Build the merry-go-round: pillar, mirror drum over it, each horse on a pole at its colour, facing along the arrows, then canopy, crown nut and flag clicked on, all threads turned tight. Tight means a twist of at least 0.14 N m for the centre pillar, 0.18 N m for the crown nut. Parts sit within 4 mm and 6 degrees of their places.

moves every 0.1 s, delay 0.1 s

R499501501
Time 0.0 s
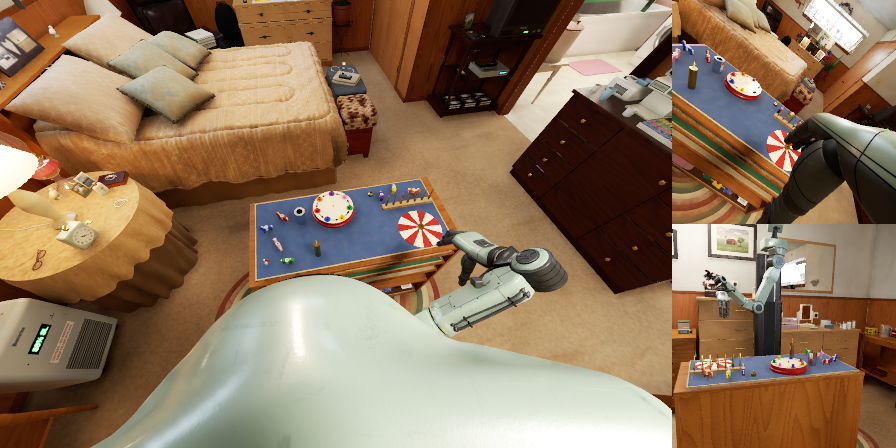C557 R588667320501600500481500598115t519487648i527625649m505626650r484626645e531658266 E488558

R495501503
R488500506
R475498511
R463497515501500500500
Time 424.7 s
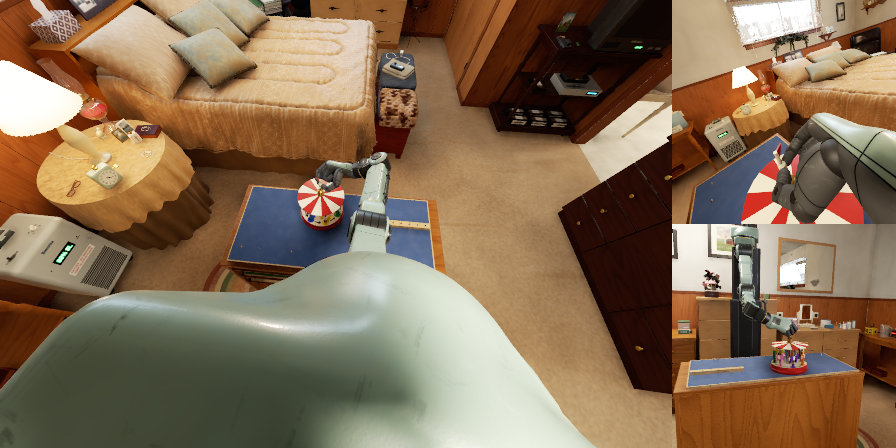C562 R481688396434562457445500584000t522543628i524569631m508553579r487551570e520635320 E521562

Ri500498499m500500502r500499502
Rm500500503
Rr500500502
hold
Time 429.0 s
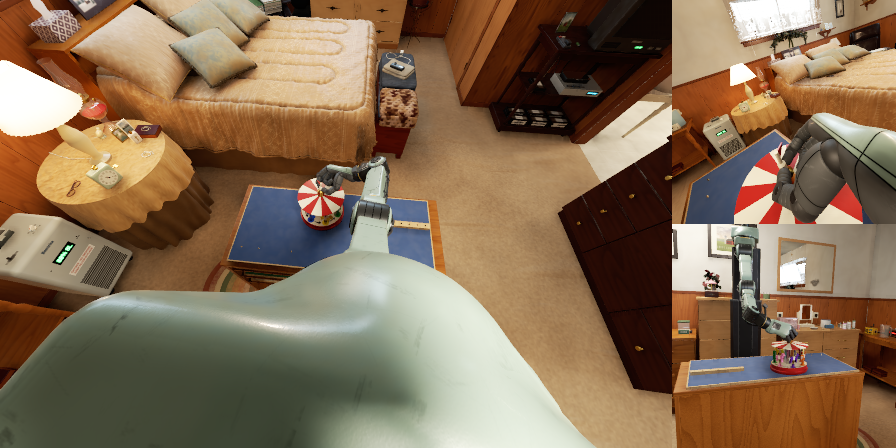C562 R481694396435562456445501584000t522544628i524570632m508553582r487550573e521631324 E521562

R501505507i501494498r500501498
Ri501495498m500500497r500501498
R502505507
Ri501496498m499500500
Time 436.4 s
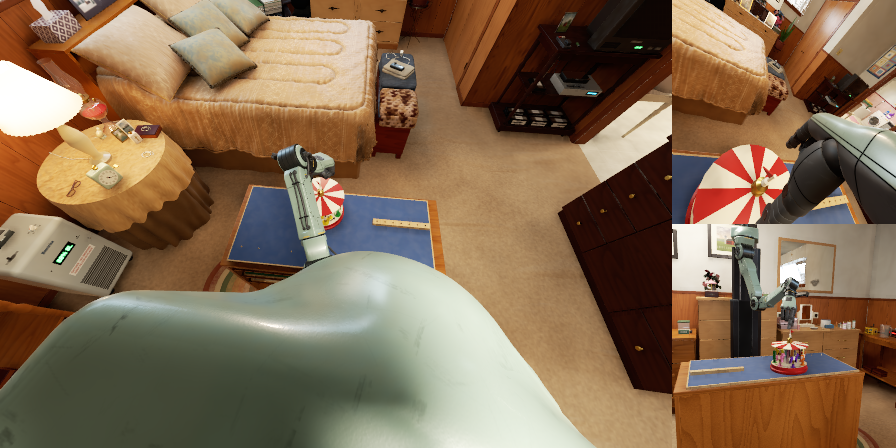C562 R481678397501600502559497581080t520487647i520620650m508552589r487549579e489654295 E521562

Rt500502501i499500500
Rt500505501i500496500
Rt500508501i500493500
Rt499510501i500491500
Rt500510501i500491500
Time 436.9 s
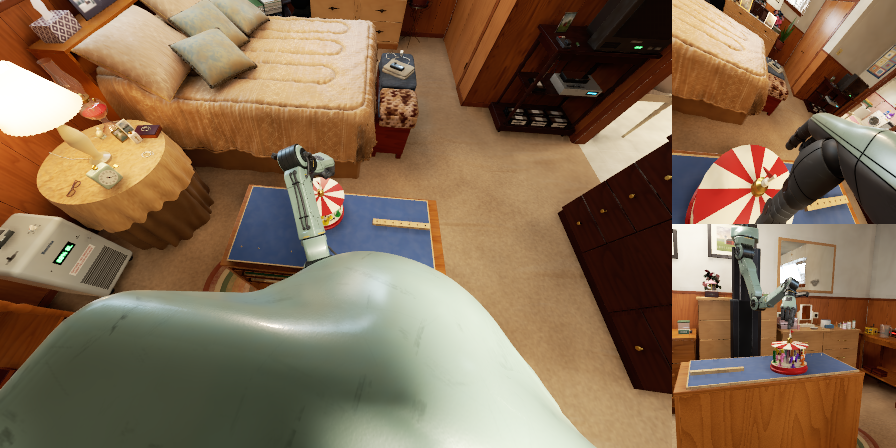C562 R481677397501600502559497581074t520491648i520615650m508552589r487549579e489654295 E521562

Rt500507499i500490500
Rt500506499i500490500
Rt500507499i500490499
Rt500509500i500490500
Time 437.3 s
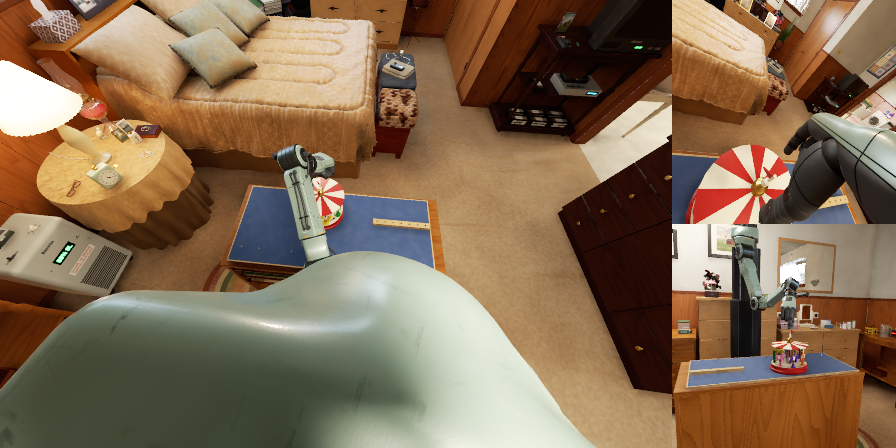C562 R481677397501600503559497581056t520503649i520602650m508552589r487549579e489654295 E521562

Rt500510500i500490500
Rt500511500i500489500
Rt500510500i501489500
Rt500510500i501490500
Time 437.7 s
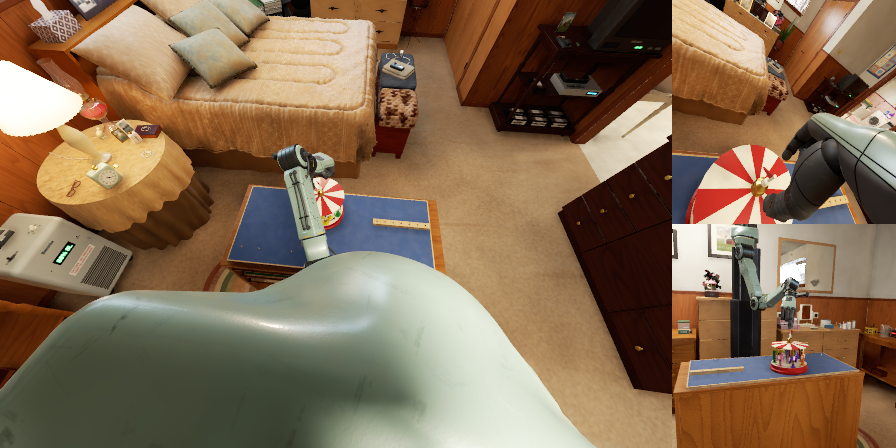C562 R481677397501600502559497581037t520514649i520589650m508552589r487549579e489654295 E521562

Rt499510500i500495500
Rt500510500i500496500
Rt500502500i500499500
Rt501502499i501494499m500500499r500500499
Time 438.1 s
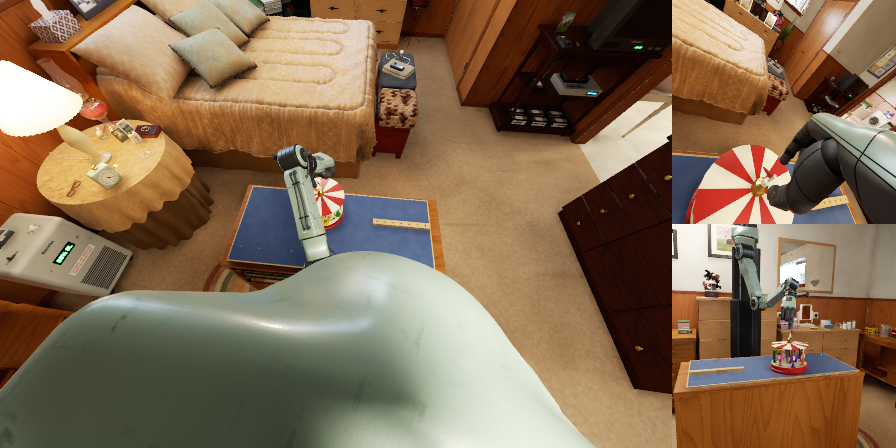C562 R481677397501600502559497581020t519527649i520580650m508552589r487549579e489654295 E521562

Rt500501500i500499500m500500501r500499500
Rt500505500m500500501
Rr500500501
Rt500502500i500498500
Rt500502500i500501500
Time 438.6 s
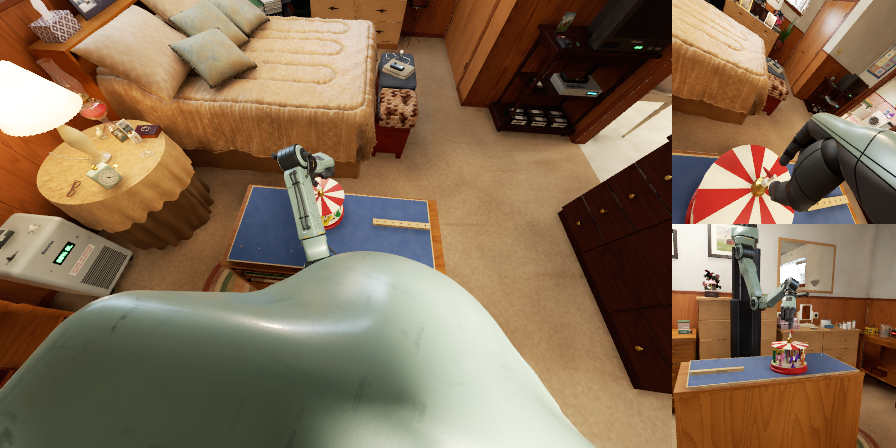C562 R481677397501600502559497581014t520532649i521578650m508552590r487548580e489654295 E521562

Ri500501500
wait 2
R500510502
R501519502500500499500
R501525502
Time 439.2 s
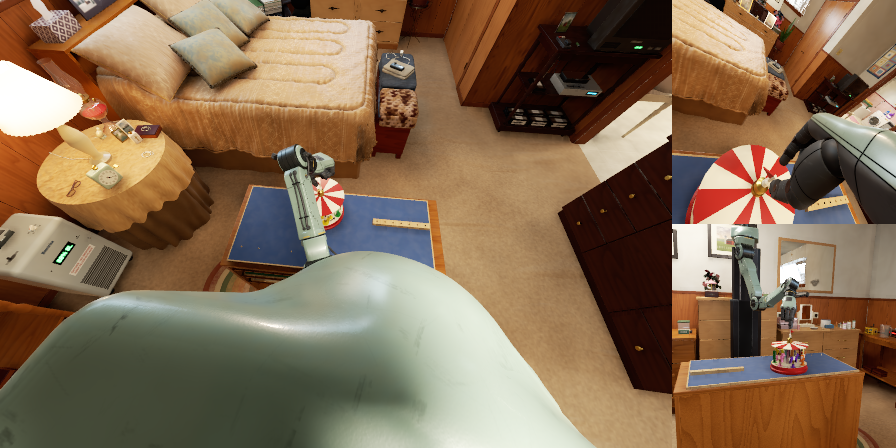C562 R481679397501600503559497581013t520533649i521579650m508552590r487548580e490654295 E521562

R500526502
R500522501
R500515501
hold
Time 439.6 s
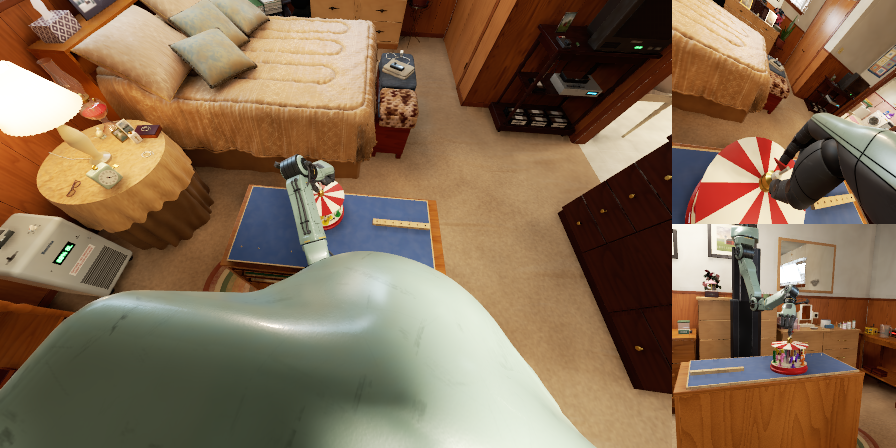C562 R481688397502600502559497581013t520533649i521579650m508552590r487548580e490656292 E521562

hold
R501502502t500502500i500498500
Rt499505500i500495500
Ri500495500
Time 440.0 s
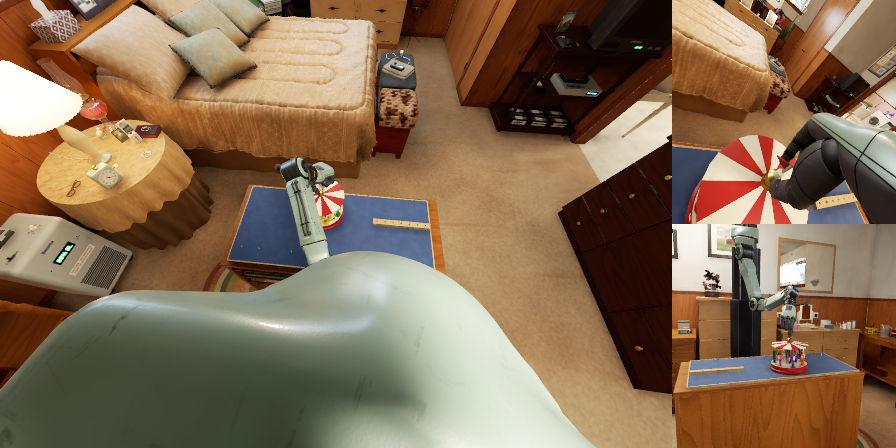C562 R481690397502600503559497581012t520534649i521579650m508552590r487548580e490656292 E521562

Rt500505500i501494500
Rt500505500i500494500
Ri500495500
Rt500505500i501494500
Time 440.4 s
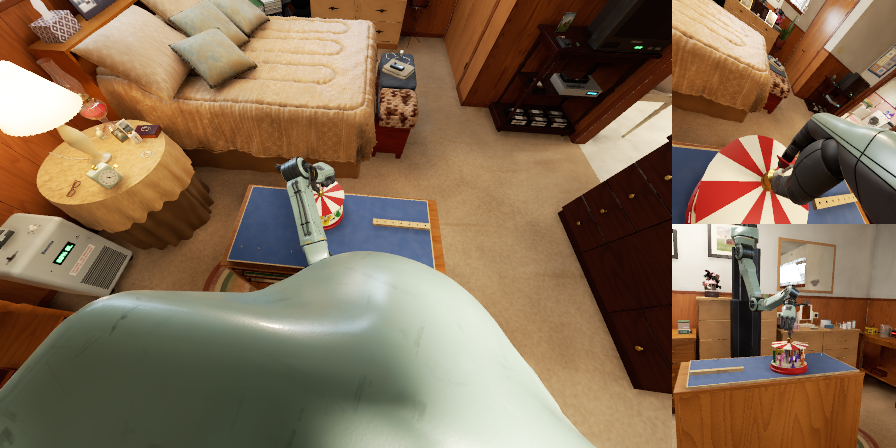C562 R482690397502600503559497581003t519540649i521571650m508552590r487548580e490656292 E521562

Rt500499500i501494500
Rt501508497i501492497m500500498r500500499
Rt502516494i503485493m500499496r500500496
Rt503524491i504481491
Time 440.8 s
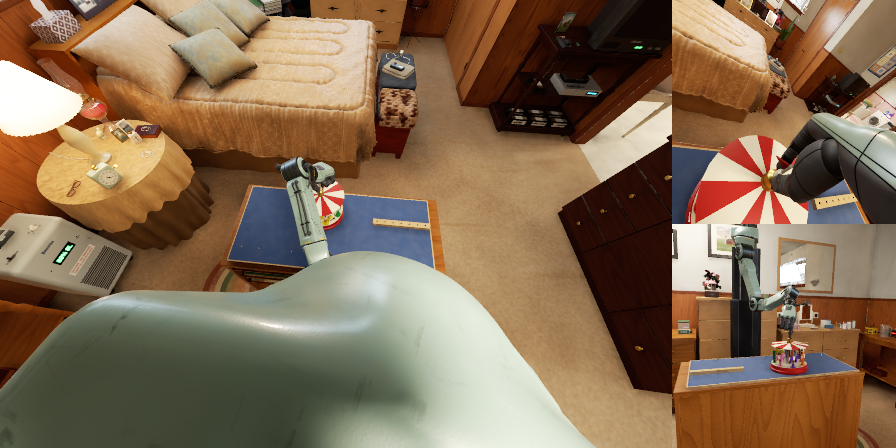C562 R482690397502600503559497581001t519540649i522567651m508552590r487549580e490656292 E521562

Rm500500496r500500496
Rt502521493i502480492m500500496r500500497
Rt503520493m500500496r500500497
R500502502t504520493m500500496r500500497
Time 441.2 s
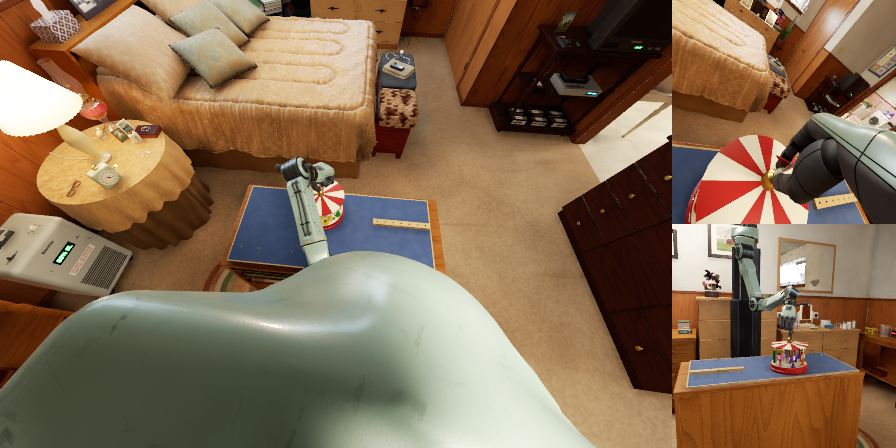C562 R482690397502600503559497581000t518543648i523567650m508552584r487549575e490656292 E521562

Rt505520493m500500496r500501497
R500504501
R500505501m500500497r500501497
R500506502
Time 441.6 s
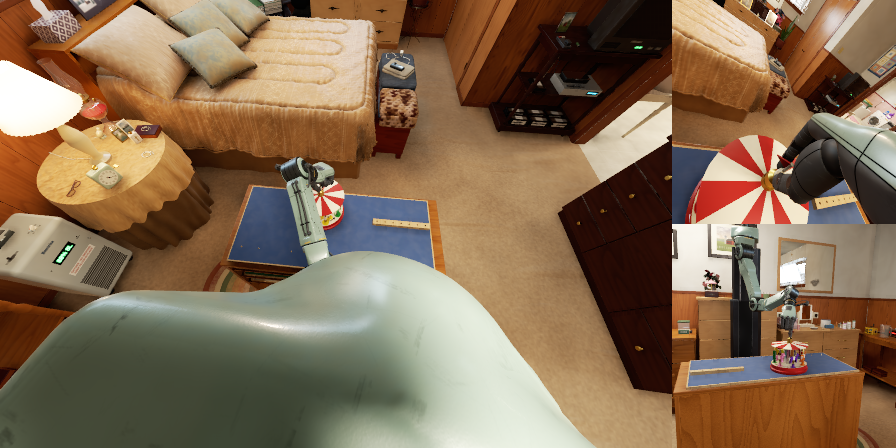C562 R481690397502600503559497581000t519543648i522567650m508552579r487549571e490656292 E521562

R500508502m500501498r500501497
R500509502
R501509501m500502498r500502499
R501509502
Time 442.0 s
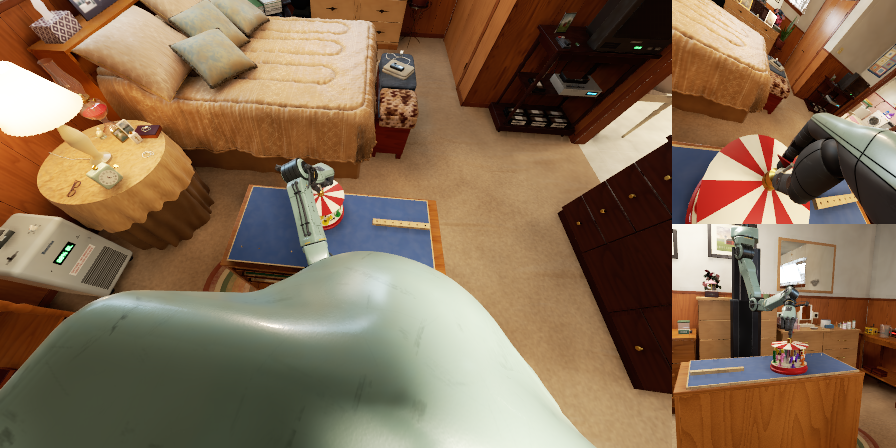C561 R481691398502600503559496580000t519543648i522567650m508553577r487551568e490656292 E521562

R500509502
hold
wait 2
R500506502
R500504502
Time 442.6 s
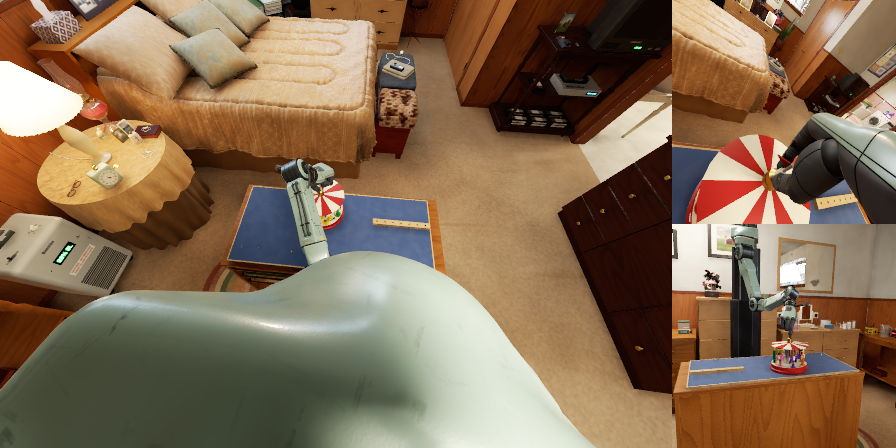C561 R481691398502600503559496580000t519543648i522567650m508554576r487552568e490656292 E521562

R501502502
R500500502
R500500502
hold
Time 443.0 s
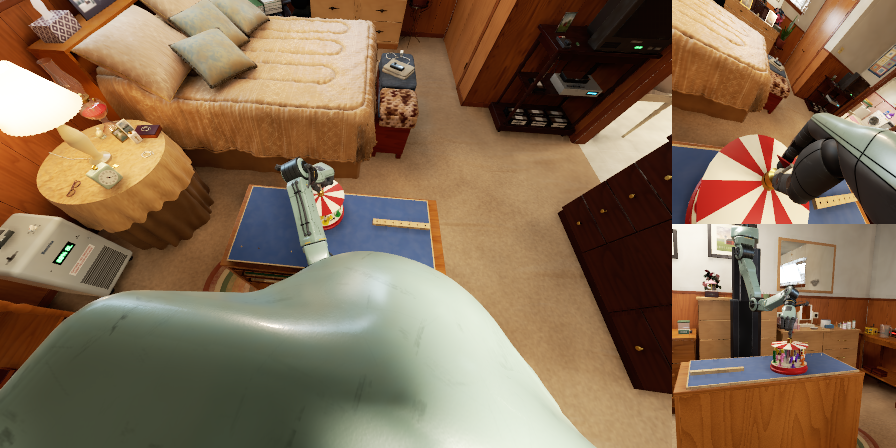C562 R481690397502600503559497581000t519542648i522567650m508554576r487552568e490656292 E521562

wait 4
R500500502
R500499502
hold
hold
hold
R500501501
R500502501t503516495i502485495
R500502502t501505499i501495499
Rt500499500i500500499
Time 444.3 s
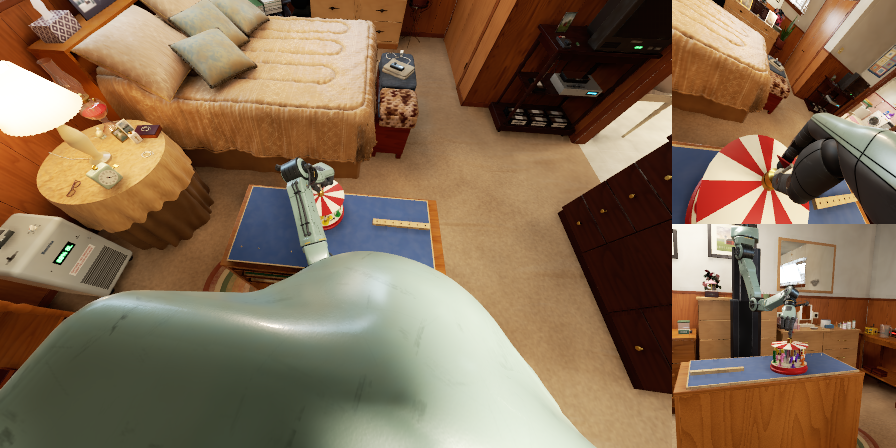C562 R481690397502600503559496581000t519542648i522567650m508554576r487552568e490656291 E521562

Ri500501500
R500503501t500500499
Rt501500500i500501500
Rt501498500i500503500
Rt501493500i499508499m500498503r500498503
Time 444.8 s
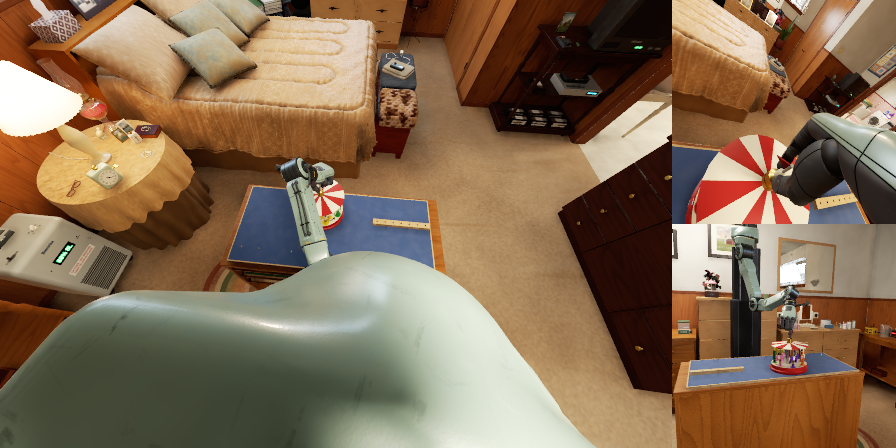C562 R481690397502600503559497581003t519540648i522569650m508554576r487552568e490656292 E521562

Rt500491500i498511500m500499505r500497507
Rt500490500i498511500m500499509r500497508
Rt500495500m500500508r500499507
Rr500500505
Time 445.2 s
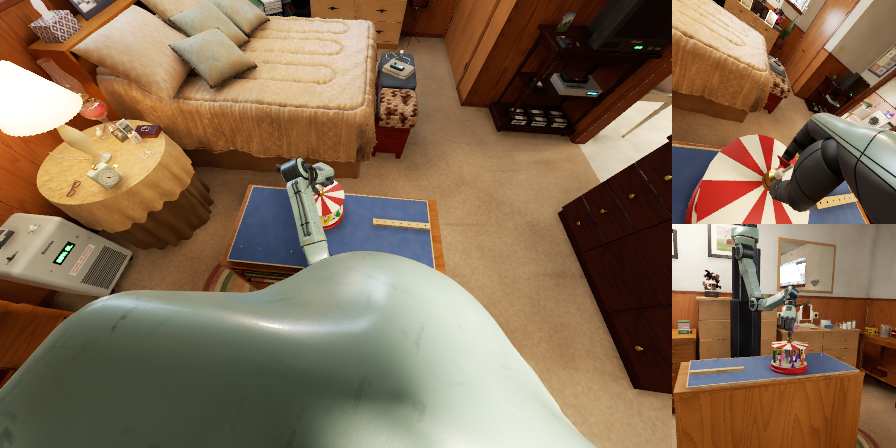C562 R481690397502600503559497581016t519531648i520580650m508553581r487549574e490656292 E521562

Ri500501500m500500503r500500503
Rm500500503
Rr500500501
Rm499500502
hold
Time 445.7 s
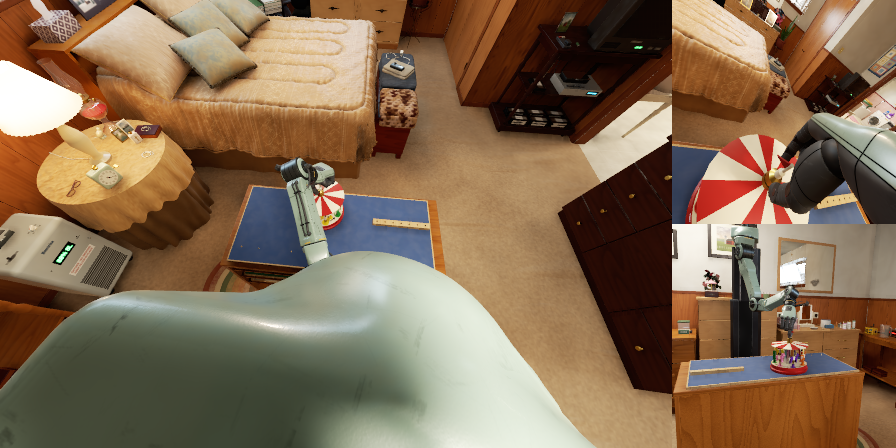C562 R481691397502600503559497581020t519529648i520584650m508552589r487549579e490656292 E521562

hold
R501495502m500500501
R501487502
R500480502
R500478501t500501500i500498500
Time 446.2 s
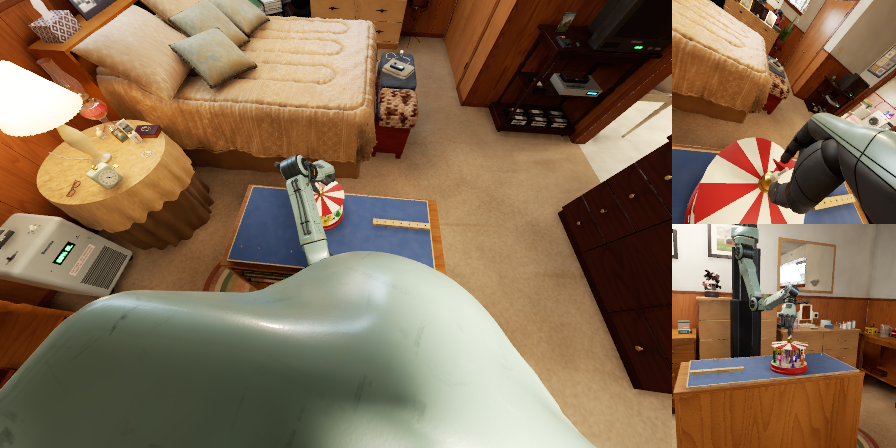C562 R482686397502600503559497581020t519529648i520584650m508552590r487549580e490656292 E521562

R500482500500501501500t500504500i500495500
R501489498502502502500t500508500i501491500
R503494494505504505500t500509500i500494500
R505498488508507508500t500503500i501494500
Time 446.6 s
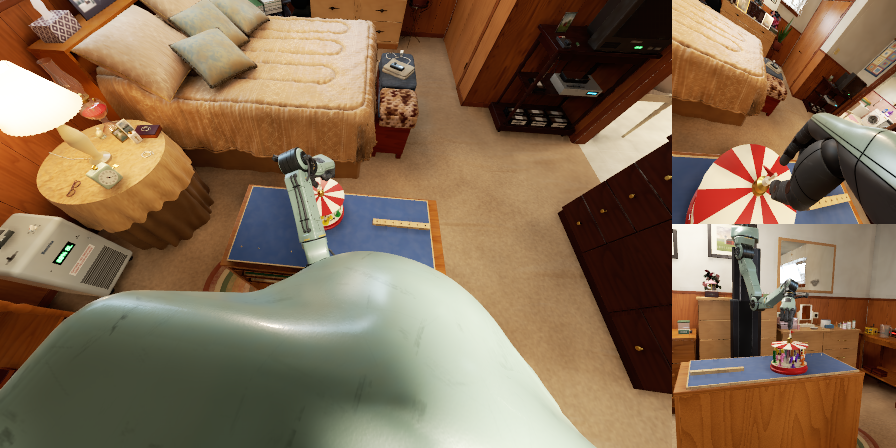C562 R482679396500600505561496579011t519534648i521578650m508552590r487549580e490655293 E521562

R506501481512510510500t500503500
R507504476515513512500t500501500i500497499
R508508474517514512500t501508498i501491497m500500497r500500498
R507511474518514511500t500501500i499500500m500501500r500499500
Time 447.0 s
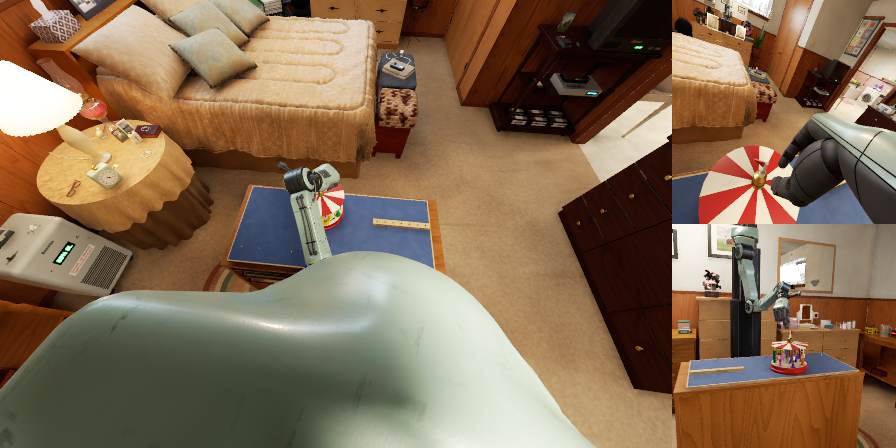C562 R484678388486596526574492566005t520538648i521573650m508552590r487549580e494661279 E521562

R507513474519514510500t500502500i500499500
R507515474519514510500t500506498i501495498m500500498r500500498
R505517476518513508500t500499500i500501500m500500501r500500501
R504519478517512506500t499497501i499504501
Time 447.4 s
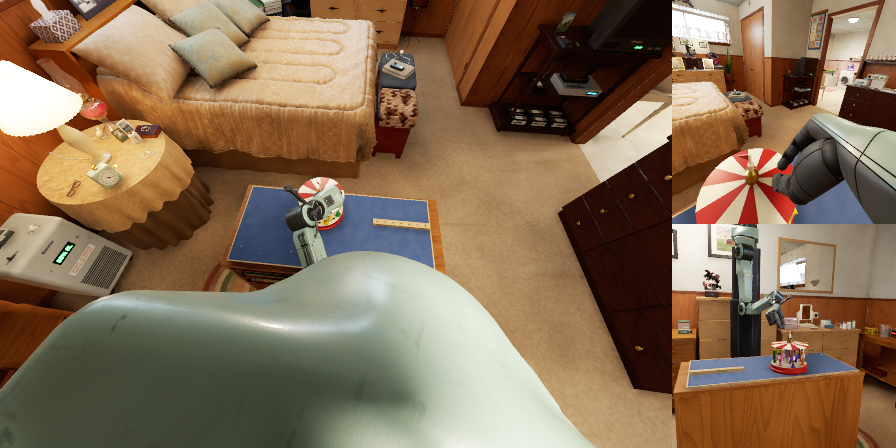C562 R486683377482581555588488546000t520544647i522567648m508553588r487548578e500666256 E521562

R504522480516510505500i499506502m500500502r500500502
R504525482515510504500
R503527483514510504500
R503535485513508503500
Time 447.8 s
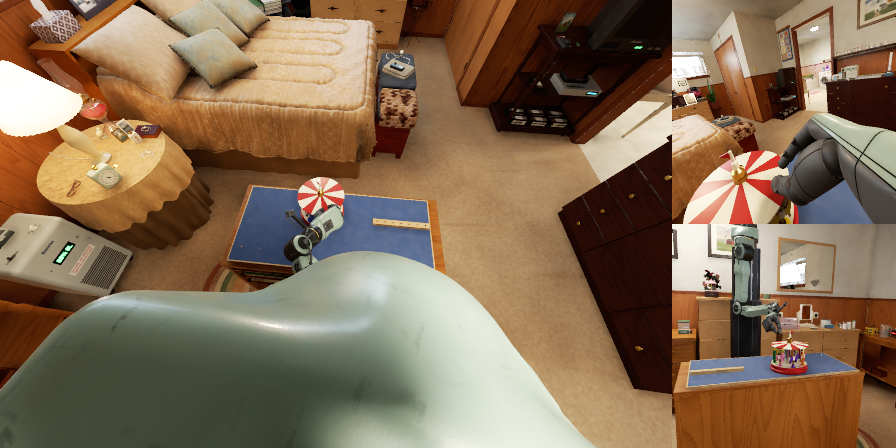C562 R488691369487564576595485528004t519539649i521573650m508553590r487548580e506665241 E521562

R503546487512507502500
R502549492508505502500
R500546498503502501500
R500536501
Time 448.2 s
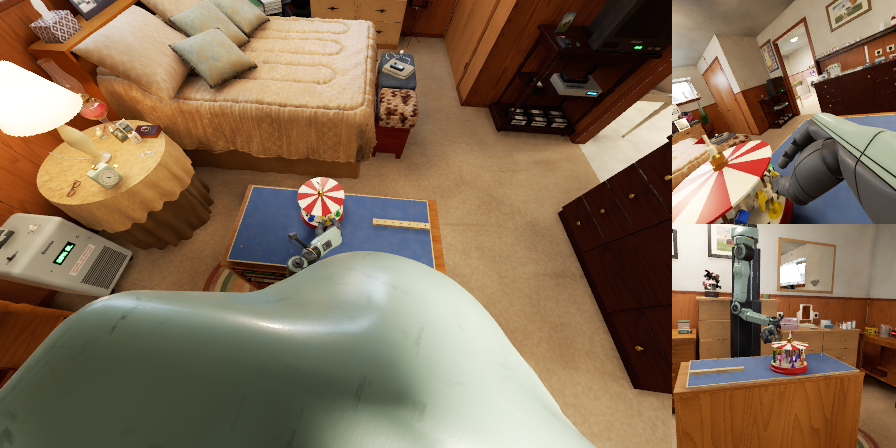C562 R489709364493551585597484518004t519539649i521573650m508553590r487548580e508665240 E521562

R500524501
R501514500
R501506501
hold
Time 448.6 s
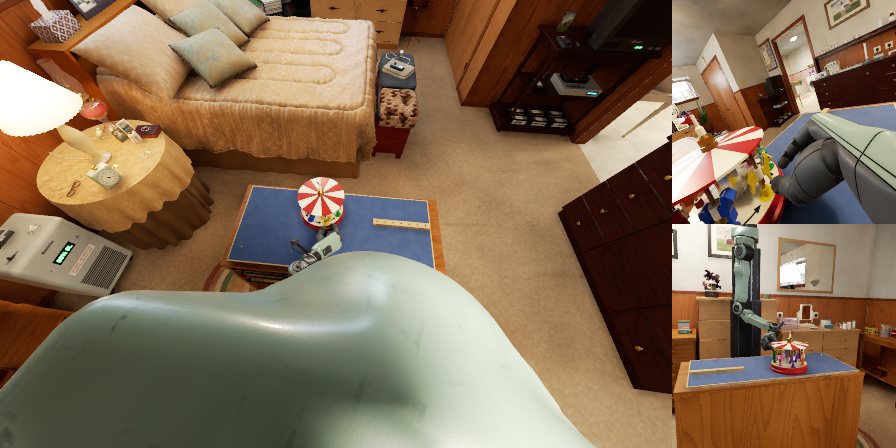C562 R489718364493551585597484518004t519539649i521573650m508553590r487548580e507665242 E521562

hold
hold
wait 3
R499502505500502500500
R497502508500503500500
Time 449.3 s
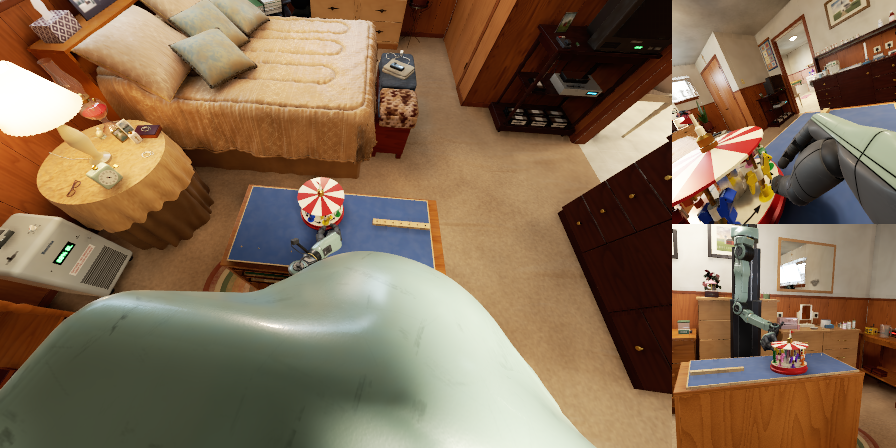C562 R489718364493552585597484518004t519539649i521573650m508553590r487548580e507665243 E521562

R496502510
R497503510
R499502509
R499502507
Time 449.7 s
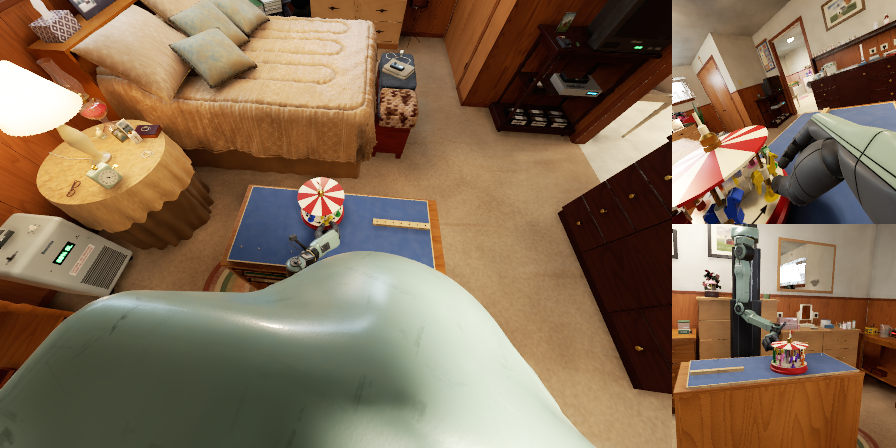C562 R488718367495552585598484515004t519539649i521573650m508553590r487548580e504666247 E521562

R499502505
R499502505
R500502505
R500502505
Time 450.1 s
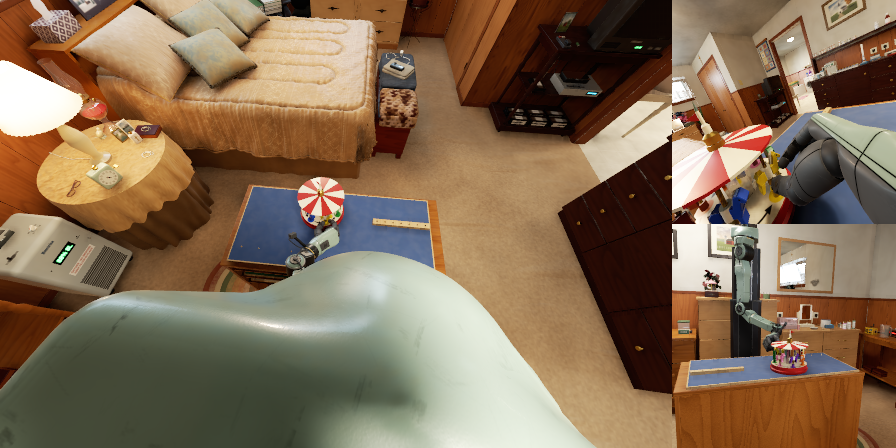C562 R487718369495552585598484515004t519539649i521573650m508553590r487548580e503666249 E521562

R500502504
R500502504
R500502504
R499502503
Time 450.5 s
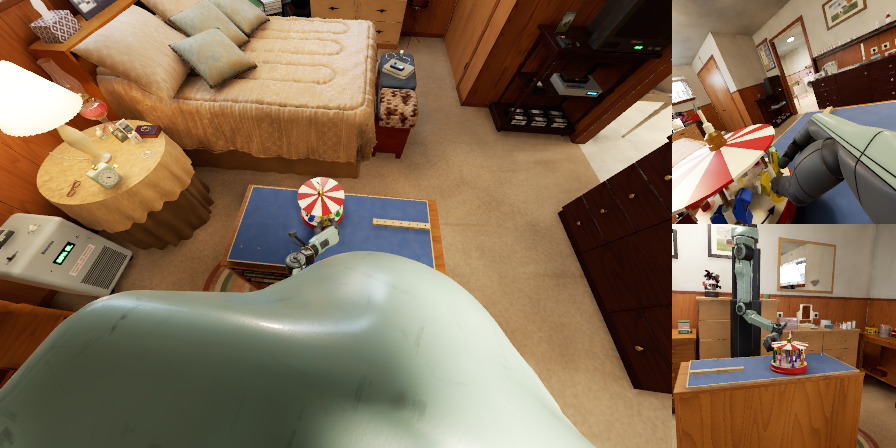C562 R487718371495552585598484515004t519539649i521573650m508553590r487548580e502666250 E521562

R499502503
R500501503
R500501503
R500502503t501500500
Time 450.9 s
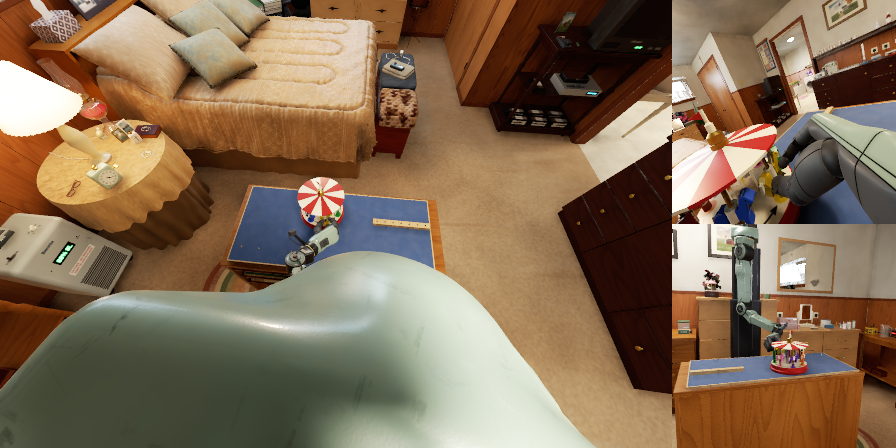C562 R487718372495552585598484515004t519539649i521573650m508553590r487548580e502666250 E521562

hold
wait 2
R500502502
R500502501
R500502499i500500501
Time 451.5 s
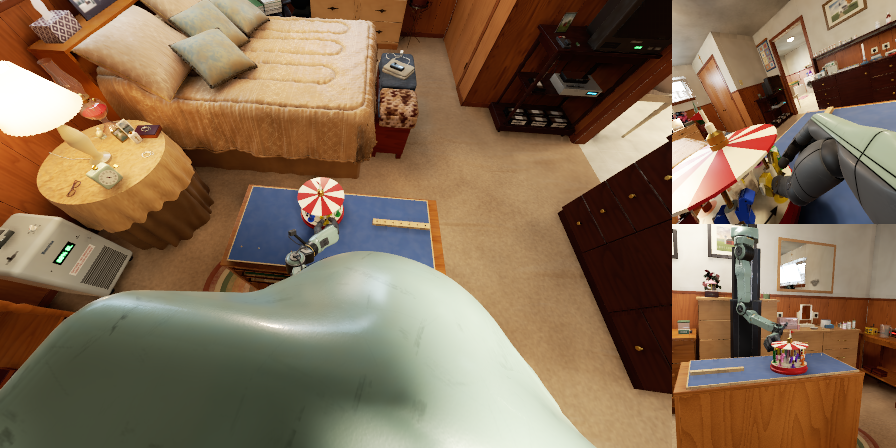C562 R487718372495552585598484515004t519539649i521573650m508553590r487548580e502666251 E521562

R501502496
R502502494
R503502491i500500499
R504502489
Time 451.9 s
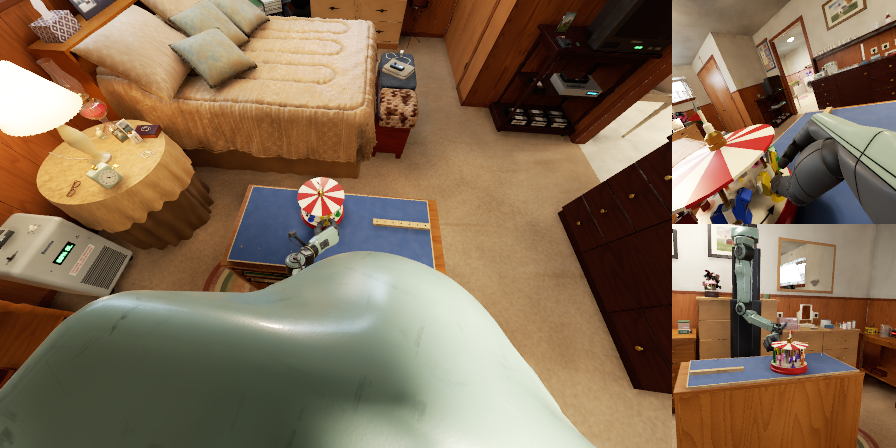C562 R487718370495552585598484515005t520539649i521573651m508553590r487548580e503666249 E521562

R504502488
R503502488
R502502493
hold
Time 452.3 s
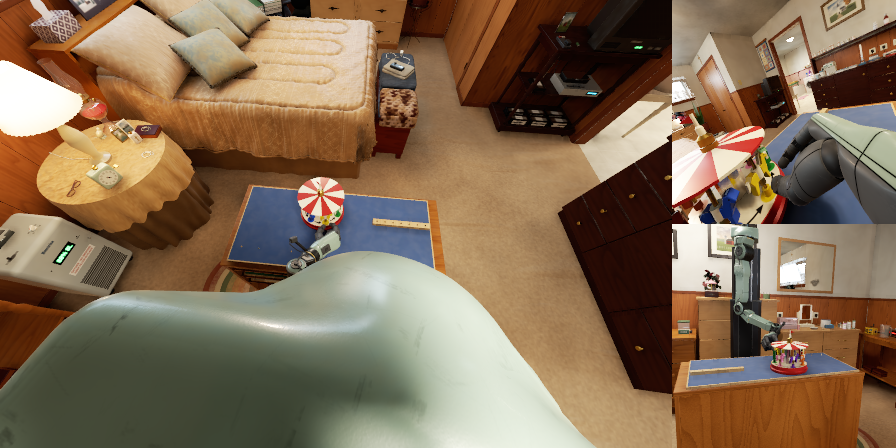C562 R488718364495552585598484515004t520539649i521573650m508553590r487548580e506666244 E521562

hold
hold
hold
hold
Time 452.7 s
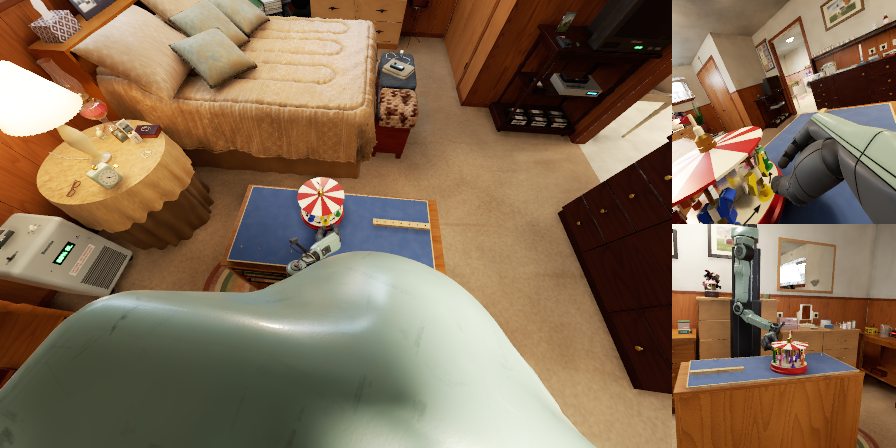C562 R489718364495552585598484515004t520539649i521573650m508553590r487548580e506666244 E521562

hold
hold
hold
R500501501
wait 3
R500502505
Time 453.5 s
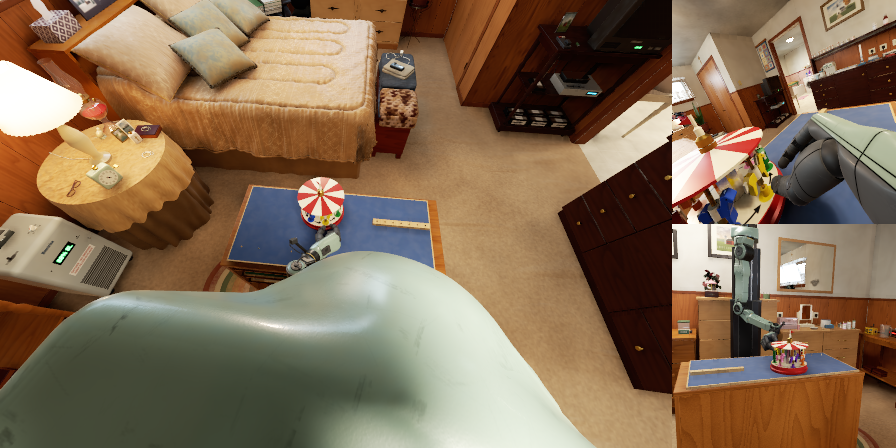C562 R489718364495552585598484515004t520539649i521573650m508553590r487548580e506666244 E521562

R499502509500499500500
R498502510
R497502510
R497502511
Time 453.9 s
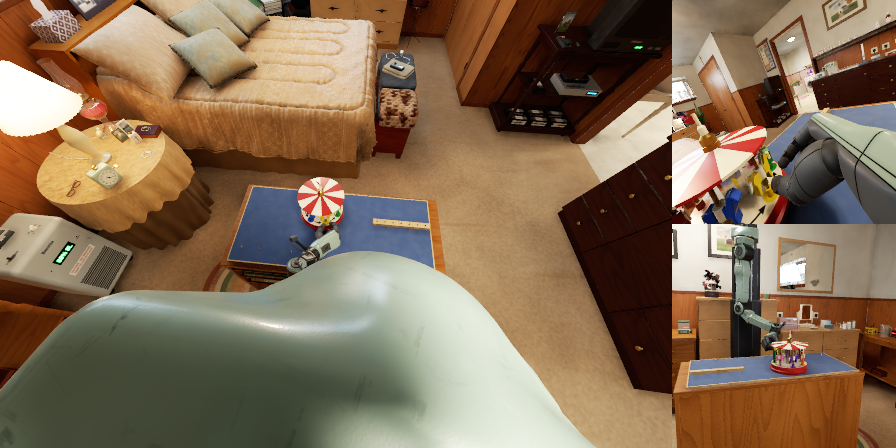C562 R488718367494552585597484516004t520539649i521573650m508553590r487548580e505666245 E521562

R498502511
R499502508
R500502505
R500502503
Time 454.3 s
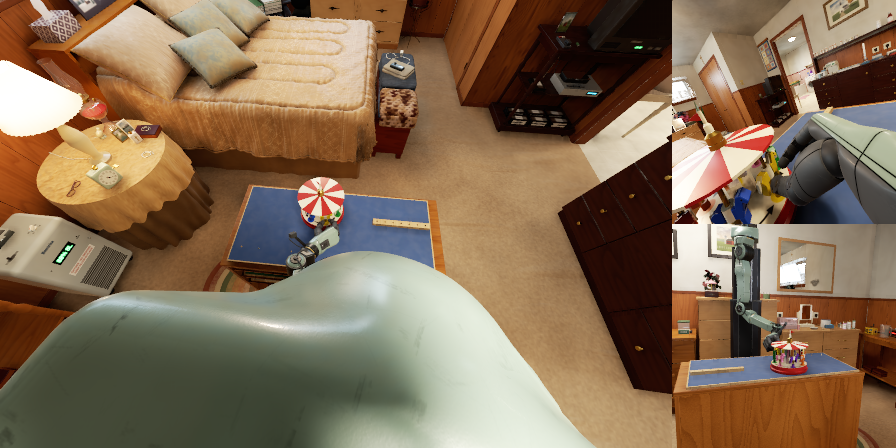C562 R487718370494552585597484516004t520539649i521573650m508553590r487548580e503666248 E521562

R500502503
R500502504
R499501504
R499501504
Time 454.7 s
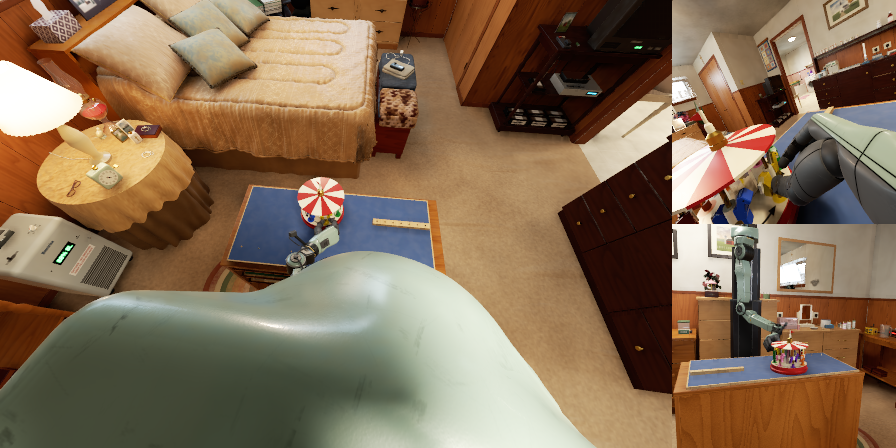C562 R487718371494552585597484516004t520539649i521573650m508553590r487548580e502666250 E521562

R500502503
R500502504t500503500i500498500m500500499r500500499
Rt501507499i501495499m500500496r500500497
R499502505t501508498i501493498r500500496
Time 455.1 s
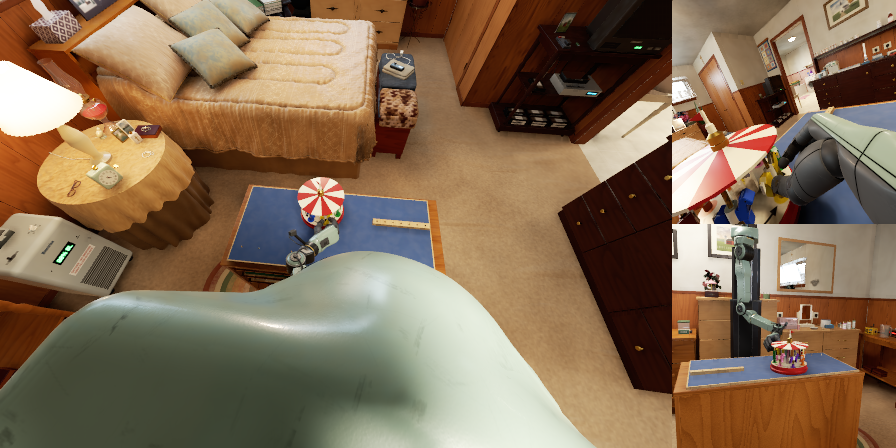C562 R487718372494552585597484516003t519540649i521573650m508553589r487548579e502666250 E521562

Rt501504499i501495499m500500496r500500496
R499502505t501500500i500499500m500500496r500500496
Rt501498501i500502501m500500496
R499502504t501497501r500501498
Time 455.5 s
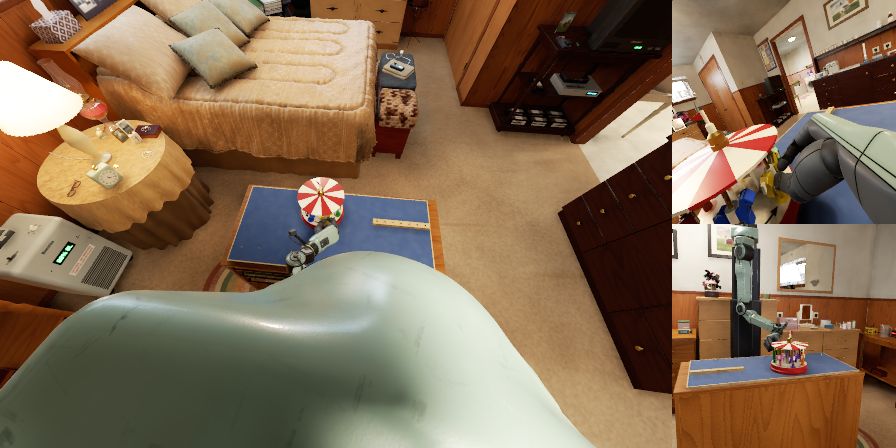C562 R487718372495552585598484516000t519545647i522567649m508553584r487548574e502666251 E521562

R499502503t501496501i499503501m500499500r500501500
R499502502i499503501m500499502r500501502
R500503501t501496501i499503501m500500503
R501503498m500500503r500500503
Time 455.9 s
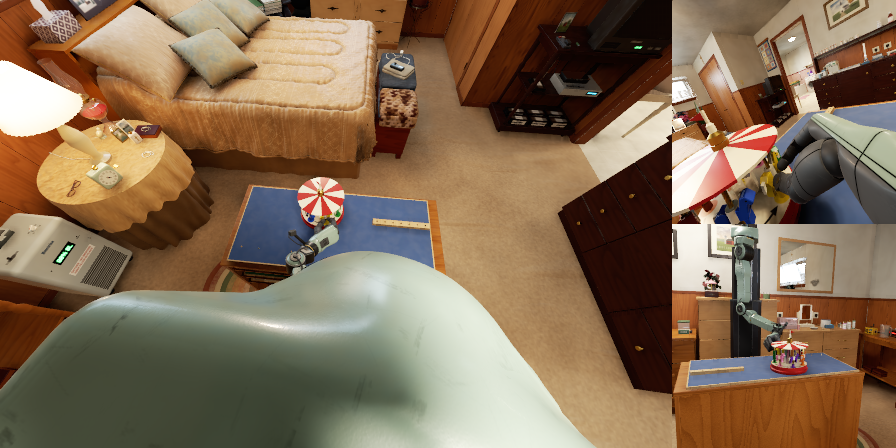C562 R487718372494552585597484516000t519543648i522569650m508552584r487549574e502666250 E521562

R502502495i500502500
R503502491t500498500i500502500m500500503r500499504
R504502488t500498500
R504502487m500500503
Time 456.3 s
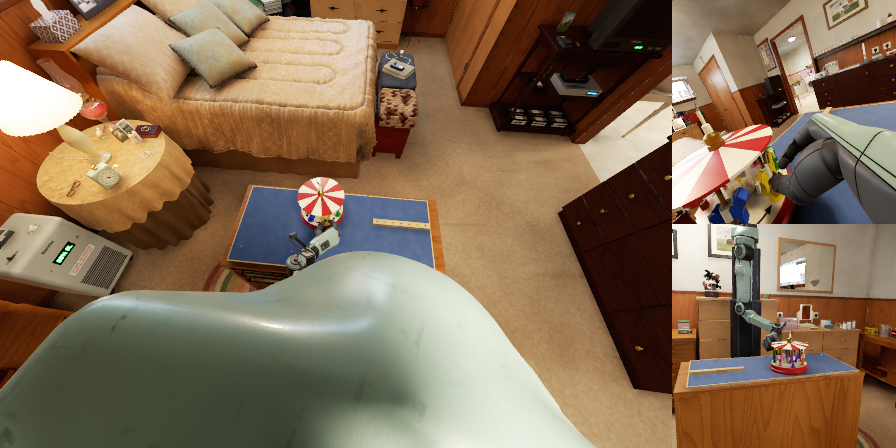C562 R488718368494552585597484516002t519541648i521572650m508552587r487549578e503666248 E521562

R504502487
R502502492
hold
hold
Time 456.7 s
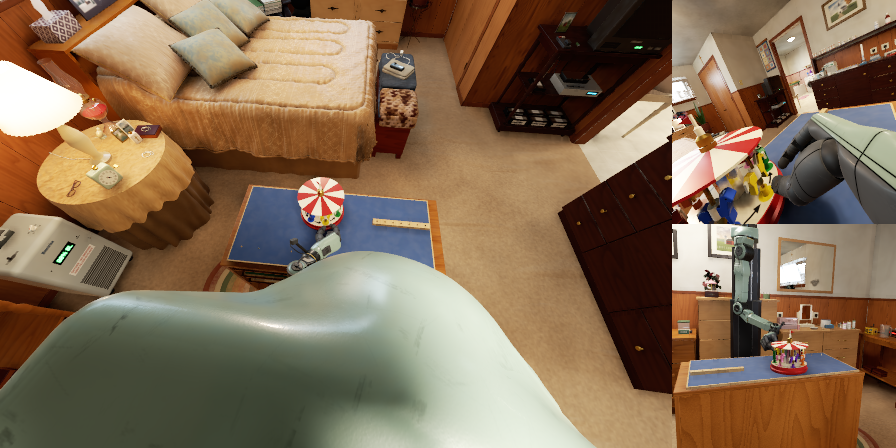C562 R489718364494552585597484516004t519540648i521573650m508552589r487548579e506665243 E521562

hold
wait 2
R498500499499498494500
R495499497498496487500
R494499496497495485500
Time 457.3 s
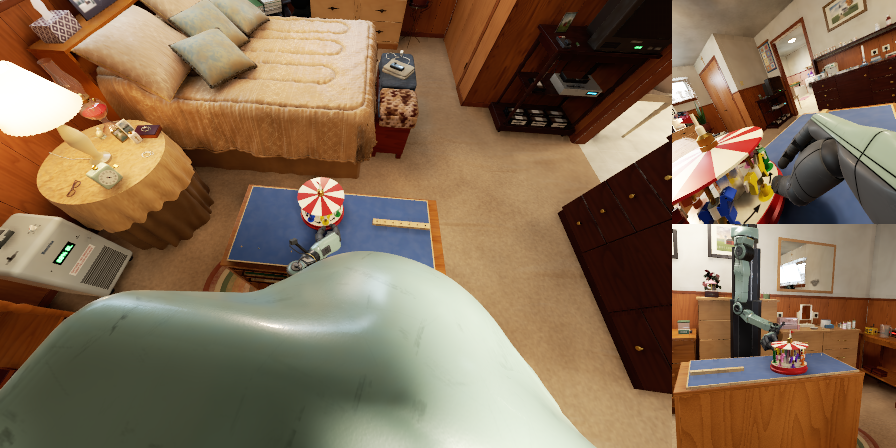C562 R488717363495552585597481517004t519540648i521573650m508552589r487548579e506665243 E521562

R493499497496494485500
R493499496496493483500
R492498496496493482500
R491498496495492481500
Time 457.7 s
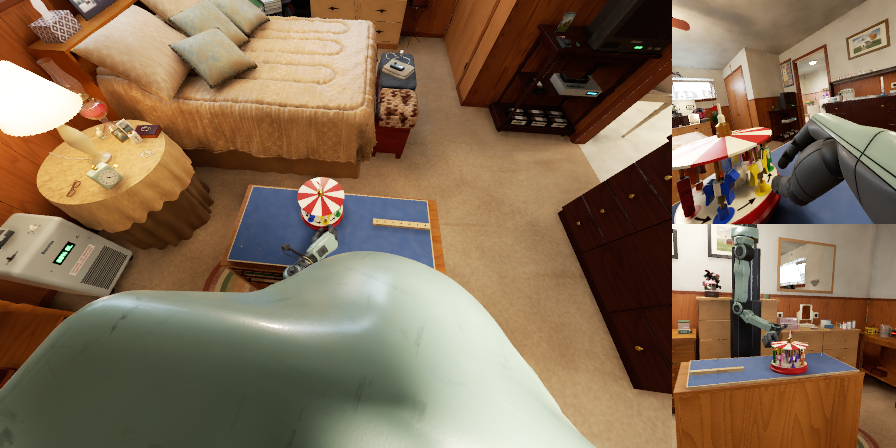C562 R485716361501557582587459527004t519540648i521573650m508552589r487548579e507665243 E521562

R490499496494490480500
R488499496494489479500
R487498497494488478500
R485498498494487477500
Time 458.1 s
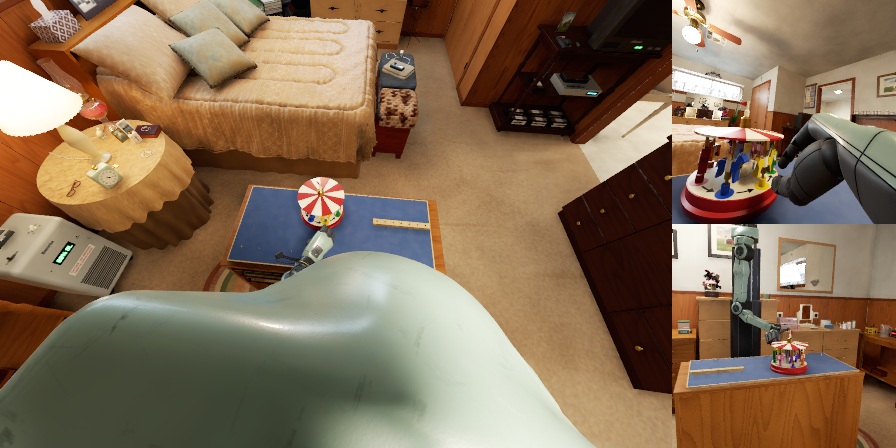C562 R481715358509563577566438542004t519540648i521573650m508552589r487548579e509665241 E521562

R484499499494486476500
R484501501495485475500
R484502502496485475500
R484502504496485474500
